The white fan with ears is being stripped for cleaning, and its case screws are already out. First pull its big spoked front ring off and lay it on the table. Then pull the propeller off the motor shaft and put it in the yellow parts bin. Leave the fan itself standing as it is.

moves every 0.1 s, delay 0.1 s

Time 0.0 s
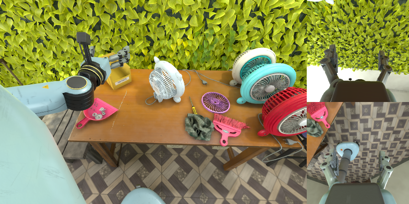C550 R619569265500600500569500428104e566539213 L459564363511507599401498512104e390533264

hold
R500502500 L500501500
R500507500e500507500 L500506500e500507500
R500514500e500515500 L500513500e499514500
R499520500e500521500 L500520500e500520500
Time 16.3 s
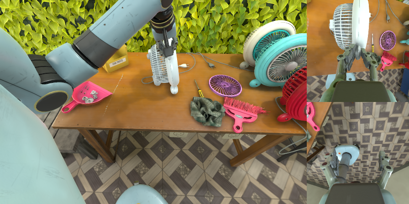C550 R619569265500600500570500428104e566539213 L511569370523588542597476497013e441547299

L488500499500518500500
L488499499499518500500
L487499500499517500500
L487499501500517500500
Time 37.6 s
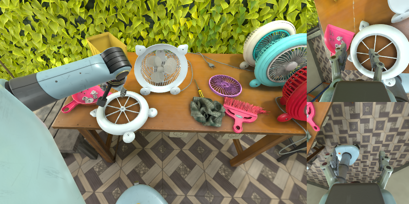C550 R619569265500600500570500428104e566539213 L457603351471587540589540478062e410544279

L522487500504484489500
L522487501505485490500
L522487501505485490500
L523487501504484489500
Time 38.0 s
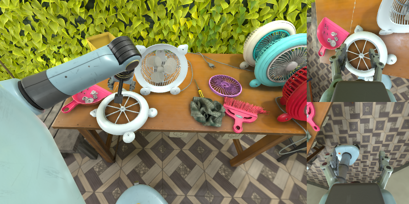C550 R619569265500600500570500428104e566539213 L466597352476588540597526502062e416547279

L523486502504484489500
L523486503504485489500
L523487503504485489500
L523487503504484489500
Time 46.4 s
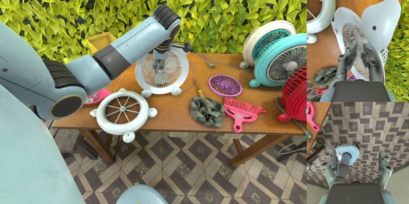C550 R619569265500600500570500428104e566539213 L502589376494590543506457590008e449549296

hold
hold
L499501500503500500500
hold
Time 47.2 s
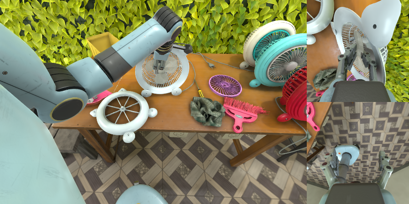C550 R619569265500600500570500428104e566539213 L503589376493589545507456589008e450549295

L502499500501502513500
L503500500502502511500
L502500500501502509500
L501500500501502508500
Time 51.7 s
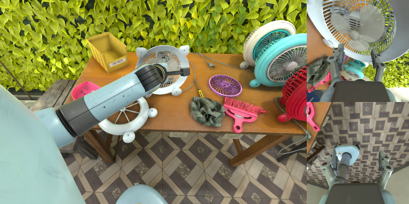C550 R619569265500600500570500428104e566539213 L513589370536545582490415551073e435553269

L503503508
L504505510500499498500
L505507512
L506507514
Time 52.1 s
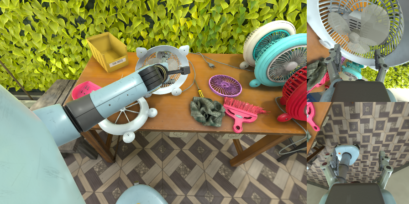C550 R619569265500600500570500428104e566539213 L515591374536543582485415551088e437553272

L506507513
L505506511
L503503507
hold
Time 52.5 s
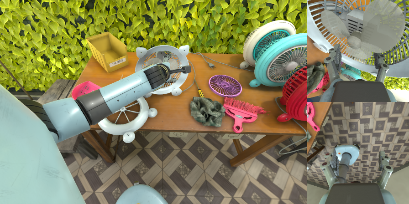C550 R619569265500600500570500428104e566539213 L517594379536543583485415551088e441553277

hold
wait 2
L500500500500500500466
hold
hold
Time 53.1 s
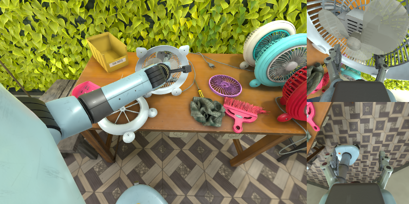C550 R619569265500600500570500428104e566539213 L517594380536543583485415551088e441553277

L500499499
hold
hold
hold
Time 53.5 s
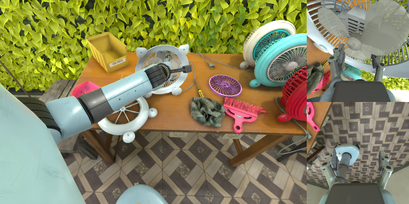C550 R619569265500600500570500428104e566539213 L518594380536543583485415551071e441553277

hold
hold
L500501500
L500502499
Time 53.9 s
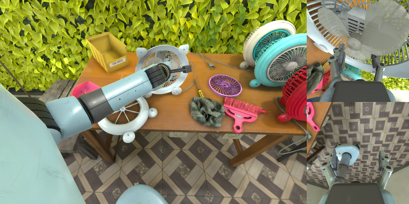C550 R619569265500600500570500428104e566539213 L518594380536543583485415551070e442553277

L500501497
L500501495
L500501493499500500500
L500500492
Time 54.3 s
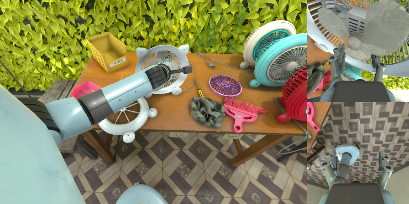C550 R619569265500600500570500428104e566539213 L518594379536543583485415551070e442553277

L501500492
L501500493
hold
L500501498
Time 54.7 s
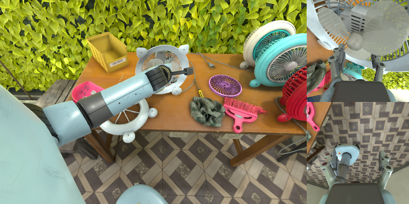C550 R619569265500600500570500428104e566539213 L518594377536544582486415551070e442553274

hold
hold
L501500492
L502498484
L503495476
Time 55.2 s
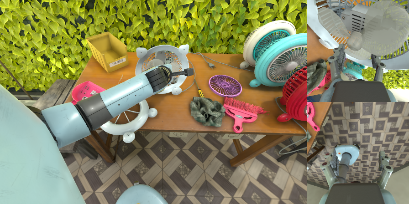C550 R619569265500600500569500428104e566539213 L518594374536544582486415551070e442553273

L500491472
L485489471499500502500
L468489472497500505500
L455489475496500507500
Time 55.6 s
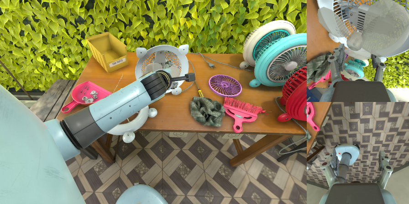C550 R619569265500600500570500428104e566539213 L515590363535546582487416553070e439553263

L449489479496500507500
L446491485495500508500
L445492492495500509500
L444494501494500509500
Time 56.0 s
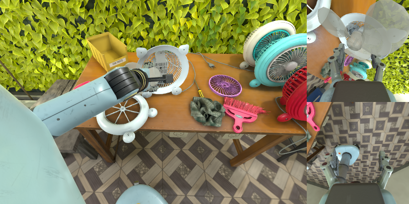C550 R619569265500600500569500428104e566539213 L494586354530555578496419559070e418548258

L445495510494499510500
L448497522493499511500
L454498532493499511500
L462499542493499509500
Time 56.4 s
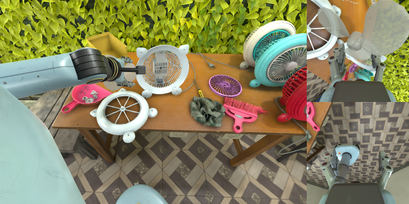C550 R619569265500600500570500428104e566539213 L471585360522566572507426567070e393534276

L469498548494498507500
L476495552494497505500
L481494553495496503500
L483491553497495500500
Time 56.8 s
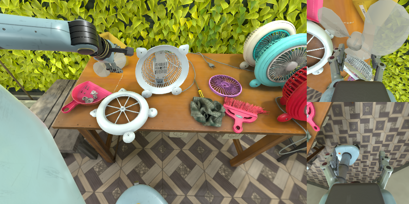C550 R619569265500600500570500428104e566539213 L459584380514575565511433574070e386516302

L483489552499494498500
L483487552500493496500
L483487552501492495500
L482486552502491494500
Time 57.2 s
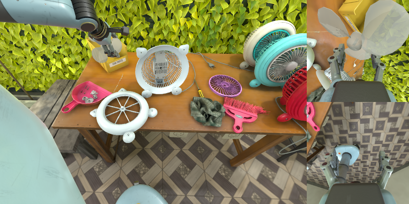C550 R619569265500600500570500428104e566539213 L452579402511576564501435576070e389509315

L482486551502490494500
L482485551503490494500
L484485551504489494500
L485486547503490494500
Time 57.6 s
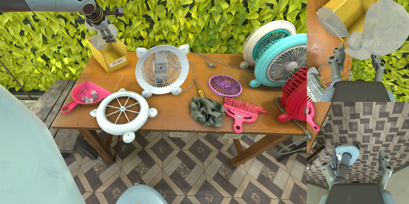C550 R619569265500600500570500428104e566539213 L444573424508573568484434573070e395510321

L487487542503491495500
L490490532503493496500
L493493522502494497500
L497496510
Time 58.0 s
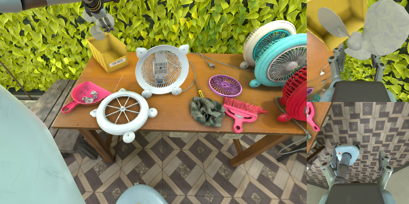C550 R619569265500600500570500428104e566539213 L439569440506571570472433569070e406514326

L500498503
hold
L500500499
R500500500 L500501499
R500505500e499505500 L500505500e500505500
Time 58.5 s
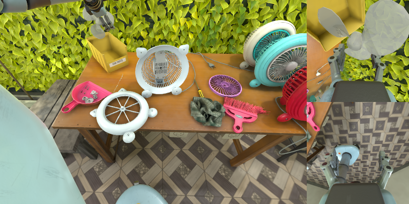C550 R619569265500600500570500428104e566539213 L438568442504570571469433568070e408514328

R500514500e499514500 L500513500e500513500
R499521499e499521499 L500520499e499520500
R500521500e500523500 L500521500e499521500
R500517500e500519500 L500516500e499518500
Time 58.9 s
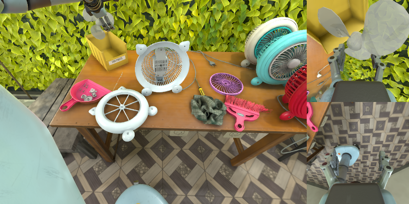C550 R619570265500600500570500428104e566539213 L438569442504570571469433568070e409514328

R500509500e500511500 L500508500e499510500
hold
hold
hold
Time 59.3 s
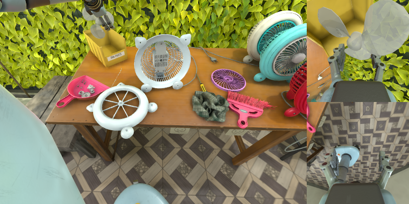C550 R619569265500600500570500428104e566539213 L438568442504570571469433568070e408514328

hold
L501511499501502498500
L503521498502504496500
L503528498503505494500
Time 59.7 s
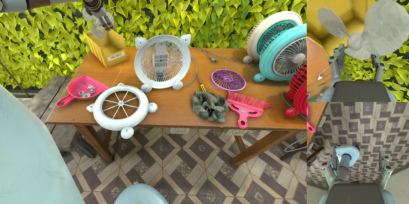C550 R619570265500600500570500428104e566539213 L438568442505570571469433568070e408514327

L503528498503505494500
L502526498
L501523499
L500522499500501500500
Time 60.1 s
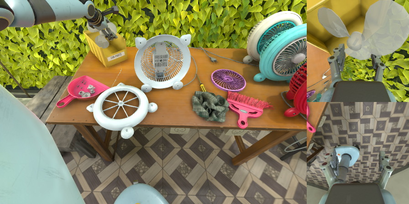C550 R619569265500600500570500428104e566539213 L439581442515566573468433567070e412520326

L500522499
L499522500
L500522500
L500519500
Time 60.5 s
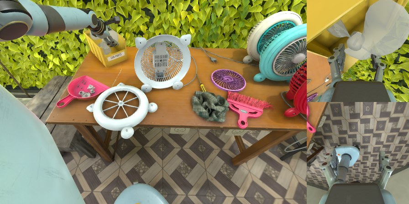C550 R619569265500600500570500428104e566539213 L439591442516566573469433568070e420523327

L500515500
L500508499
hold
L499500499
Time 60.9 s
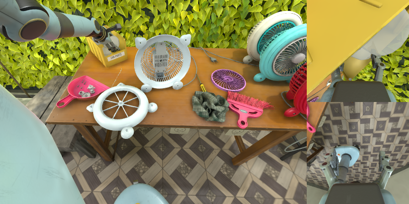C550 R619570265500600500570500428104e566539213 L439597442516566573469433567070e426524329

hold
hold
L500501500500500500512
L500502500
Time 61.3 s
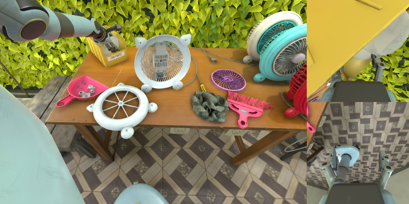C550 R619570265500600500570500428104e566539213 L439597442516566573469433567070e426524329

hold
L500499499
L498489493
L496480486
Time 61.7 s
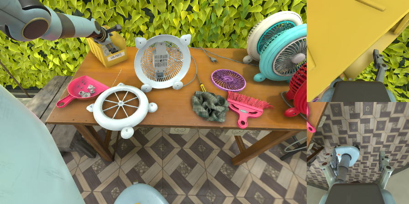C550 R619570265500600500570500428104e566539213 L439598442516566573469433567083e427524329

L495471482
R500499499 L496466482
L496459483
L497454485
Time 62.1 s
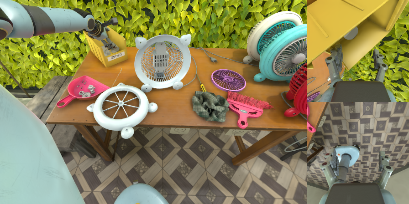C550 R619569265500600500569500428104e566539213 L437587435516566573469433567082e408521321

L498456487
L499465489
L500480493
hold
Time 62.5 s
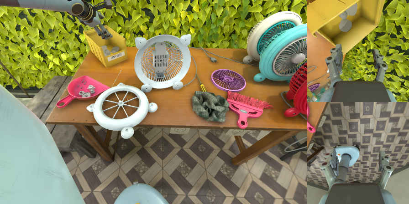C550 R619569265500600500569500428104e566539213 L436570430516566573469433567082e392503322

hold
L500499500
hold
L501499499500501501469
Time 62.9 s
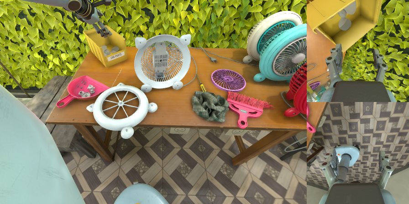C550 R619569265500600500570500428104e566539213 L436568429516566573469433567083e391500323

L505499497500505503500
L511497495501510504500
L517496493502514506500
L520495492502516508500
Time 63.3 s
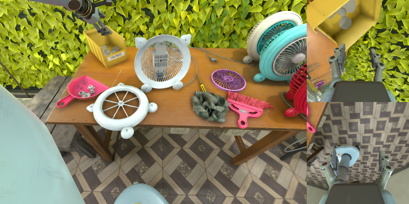C550 R619569265500600500570500428104e566539213 L439568428519567572476432569061e391499323

L520495491502517509500
L520495490502518509500
L520495489502518509500
L520495489502518508500
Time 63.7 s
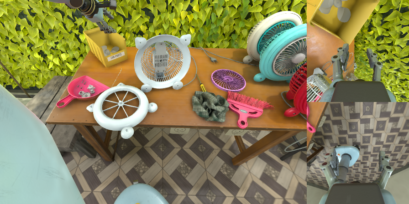C550 R619569265500600500570500428104e566539213 L447566425528567569503428570051e390498324

L520495488502518508500
L519495488503518508500
L519494488503518509500
L518494488502518508500
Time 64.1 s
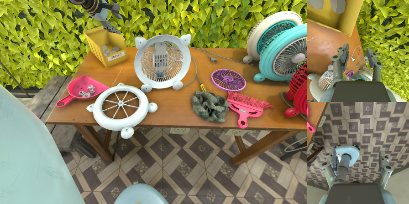C550 R619569265500600500569500428104e566539213 L456564420537569563529428563051e390496324

L518494487502518508500
L517494486503518508500
L517494486503518508500
L516494486503518508500
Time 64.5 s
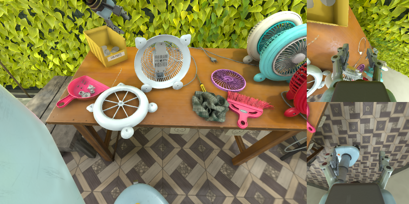C550 R619569265500600500570500428104e566539213 L464562415543572555553431549051e391494325

L515494486503518507500
L514493485503518507500
L513493485502518507500
L512493485502519507500
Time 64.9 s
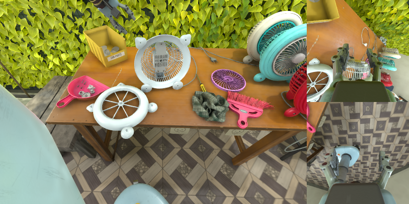C550 R619569265500600500570500428104e566539213 L470559409548575546571436529052e391492327

L512493485503519506500
L511493485503519506500
L510493484502519506500
L509493484502519506500
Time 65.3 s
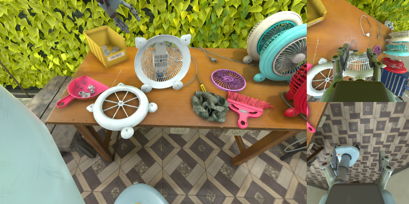C550 R619569265500600500570500428104e566539213 L475557402552578535582443505051e391490328

L508494484503518506500
L507494484503518506500
L506493484502519505500
L505493484502519505500
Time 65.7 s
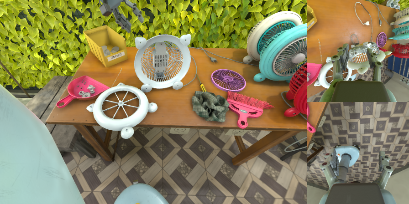C550 R619569265500600500570500428104e566539213 L479554396553582524585451480051e392489329

L504494484503519505500
L503493484503519505500
L502493484503519504500
L502494484503519504500
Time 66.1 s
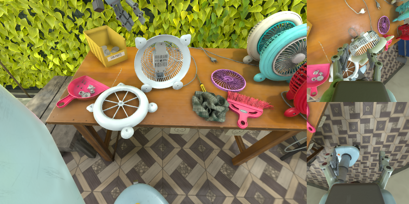C550 R619569265500600500570500428104e566539213 L481551389551585513579459455052e393488330

L501495485503519504500
L501495485503519504500
L500495485503519504500
L500495486504519503500
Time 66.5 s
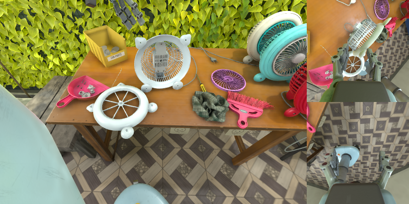C550 R619569265500600500570500428104e566539213 L481549383548587503565466433051e393488330

L499496487504519502500
L498497488504519503500
L498497490504519503500
L498498492505519502500
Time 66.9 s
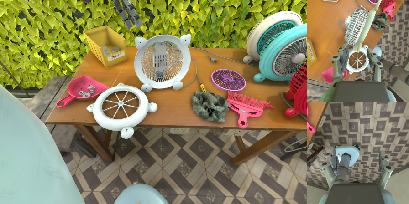C550 R619569265500600500570500428104e566539213 L481547377544590495545473415051e394489330

L499499494505518502500
L499499496504516502500
L500500499503512501500
L500500500503508500500
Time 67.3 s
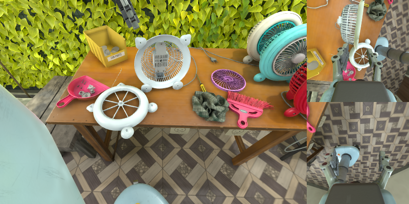C550 R619569265500600500569500428104e566539213 L481547375539591490522481404051e396494330

L500500500502504500500
hold
hold
L502508499500500500492
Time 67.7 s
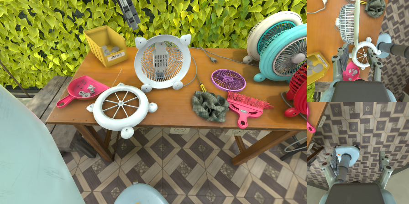C550 R619569265500600500570500428104e566539213 L481547375538592490514483402052e397496330

L505516498500499500500
L507522497
L507522497
L506519497
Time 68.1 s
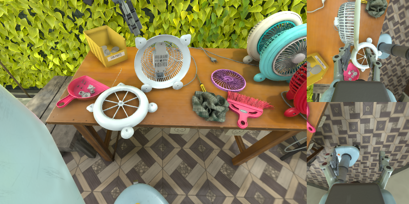C550 R619569265500600500570500428104e566539213 L483553374538592490515483403043e400504328

L504514498
L502507499
hold
L500500499
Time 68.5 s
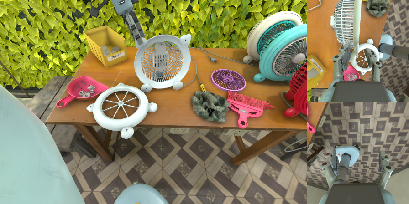C550 R619569265500600500570500428104e566539213 L485559373538592490515483403044e403511326

hold
L500500499500499500460
L500499500500499500460
L500499500500500500460
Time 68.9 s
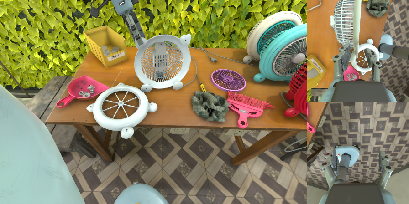C550 R619569265500600500570500428104e566539213 L485559373538592490516483403040e403511326

hold
hold
hold
hold
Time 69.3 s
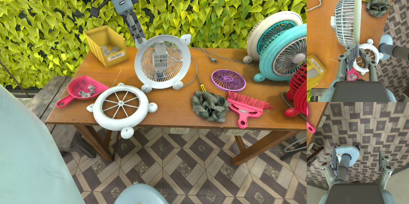C550 R619569265500600500570500428104e566539213 L485559373538592490516483403007e403511326

hold
hold
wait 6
L501500498499496500500
L502499497498492500500
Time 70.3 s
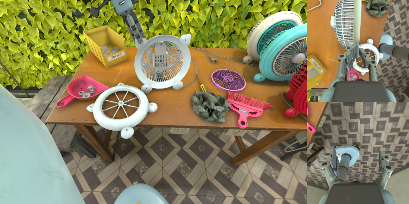C550 R619569265500600500570500428104e566539213 L485559373538592490516483403007e403511326

L502499498497488500500
L503499500496485499500
L504499498496484499500
L505499495497483499500
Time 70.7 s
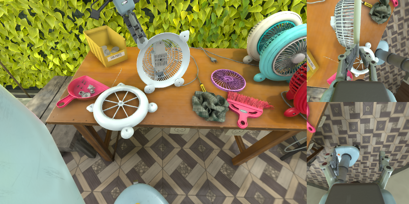C550 R619569265500600500570500428104e566539213 L486559373541591494534478408007e401510326

L506500492498483499500
L507500491499483500500
L509500491499483500500
L510500491499483500500
